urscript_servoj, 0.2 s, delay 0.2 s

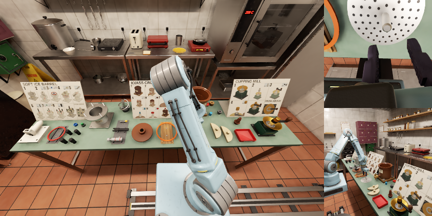R joints -40 41 -50 138 60 38 -94, 400 2 81, 0 1 -100, 27 -96 0, 39. Torso joints 537. Base. Head 0 49. Camera 18 185 722, 66 0 -75, 0 -100 0
servoj([-0.6987, 0.7156, -0.8768, 2.4139, 1.0499, 0.6645, -1.6426])
rq_move(118)
set_torso([0.537])
set_base([0.000, 0.000, 0.0000])
set_head([0.0015, 0.8522])

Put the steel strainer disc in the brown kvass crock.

servoj([-0.6660, 0.7455, -0.8499, 2.3818, 1.0668, 0.6718, -1.6554])
rq_move(167)
